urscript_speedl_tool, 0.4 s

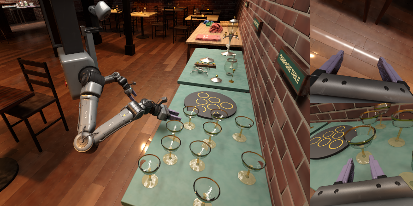R 123 638 870, 89 43 12, 13 0 -99, 42. L -216 920 1579, 49 87 -1, -7 2 -100, 94. Base. Camera 1450, -1 53 85, 100 1 0

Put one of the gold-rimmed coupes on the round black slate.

speedl(in_tool([-0.006, 0.003, 0.018, -0.15, 0.00, 0.07]), a=5) # right
rq_move(141) # right
speedl(in_tool([0.000, 0.000, 0.000, 0.00, 0.00, 0.00]), a=5) # left
rq_move(0) # left
set_base([0.000, 0.000, 0.000])
